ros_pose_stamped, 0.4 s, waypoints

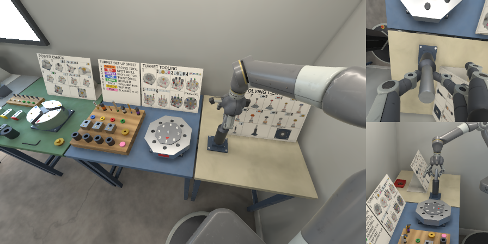R 449 378 1074, -1 0 -100, 77 64 -1, 22, tips 0 -23 175, 30 99 175, 0 21 177, -30 100 175. Base. Head 46 52. Camera -8 210 1636, 43 44 -79, 72 -70 0
pose: {position: {x: 0.4487, y: 0.3781, z: 1.0743}, orientation: {x: -0.427, y: -0.904, z: 0.002, w: 0.002}}
gripper: {position: 0.0216}
thumb: {thumb_x: 0.0000, thumb_y: -0.0235, thumb_z: 0.1752}
index: {index_x: 0.0303, index_y: 0.0991, index_z: 0.1749}
middle: {middle_x: 0.0000, middle_y: 0.0214, middle_z: 0.1770}
ring: {ring_x: -0.0303, ring_y: 0.0996, ring_z: 0.1748}
base: {forward: 0.0000, left: 0.0000, turn_left: 0.000}
head: {pan: 0.801, tilt: 0.908}

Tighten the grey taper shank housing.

pose: {position: {x: 0.4488, y: 0.3784, z: 1.0752}, orientation: {x: -0.760, y: -0.649, z: 0.003, w: 0.000}}
gripper: {position: 0.0070}
thumb: {thumb_x: 0.0000, thumb_y: 0.0093, thumb_z: 0.1594}
index: {index_x: 0.0303, index_y: 0.0989, index_z: 0.1751}
middle: {middle_x: 0.0000, middle_y: -0.0254, middle_z: 0.1501}
ring: {ring_x: -0.0303, ring_y: 0.0994, ring_z: 0.1749}
